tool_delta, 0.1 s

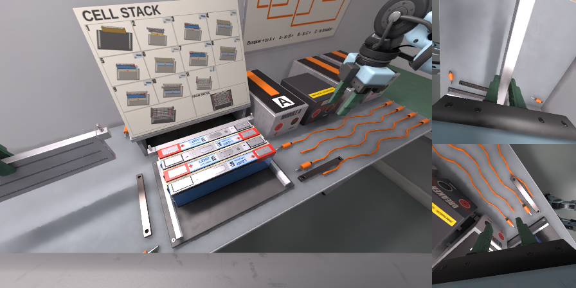R 362 274 381, 0 100 1, -7 1 -100, 50. L -419 263 168, 0 100 -1, -49 0 87, 20. Base. Head 0 50. Camera 461, 0 77 64, 100 0 0

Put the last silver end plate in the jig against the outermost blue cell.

R500500500 L454470491499499501481 B500500500
